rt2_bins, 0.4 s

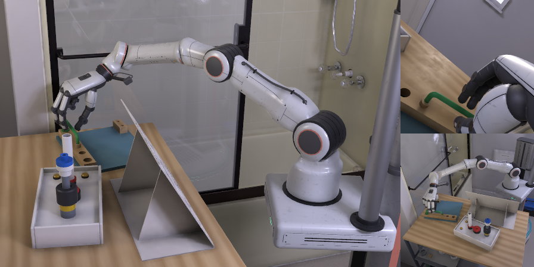R 822 -317 89, 24 13 -96, 84 47 28, 25, tips 22 43 176, 33 90 178, 9 89 178, -14 57 94, -30 56 85. Base. Camera 402 1439 886, -1 -91 -42, -100 -1 4

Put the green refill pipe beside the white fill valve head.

0 127 128 127 128 128 128 230 127 131 128 128 124 128 128 124 128 128 128 128 128 128 128 128 128 128
